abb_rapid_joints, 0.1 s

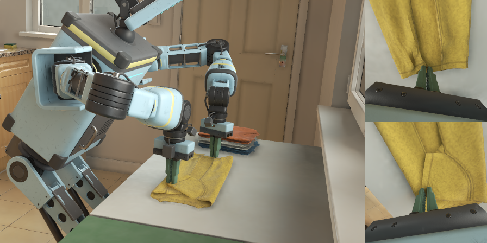R joints 128 51 -111 131 -98 75 0, 386 -205 28, 0 0 -100, 99 -16 0, 6. L joints 134 28 -117 112 -88 66 -31, 451 110 24, 0 0 -100, -92 38 0, 4. Torso joints 334. Base. Camera 735 -1457 524, -25 94 -24, 96 27 6
T_ROB_R: MoveAbsJ [127.5,50.7,-110.6,130.8,-98.0,75.4,-0.3], vmax, fine, tool0;
T_ROB_R: g_MoveTo 6.4;
T_ROB_L: MoveAbsJ [133.6,27.9,-117.0,112.2,-88.3,66.3,-31.0], vmax, fine, tool0;
T_ROB_L: g_MoveTo 4.0;
Set_torso [333.7];
Set_base [0.0,0.0,0.0];

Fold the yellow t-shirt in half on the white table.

T_ROB_R: MoveAbsJ [128.0,51.7,-110.2,133.6,-98.0,76.2,0.4], vmax, fine, tool0;
T_ROB_R: g_MoveTo 10.4;
T_ROB_L: MoveAbsJ [134.1,28.9,-116.9,114.7,-88.4,66.5,-27.3], vmax, fine, tool0;
T_ROB_L: g_MoveTo 9.0;
Set_base [0.1,0.0,0.0];
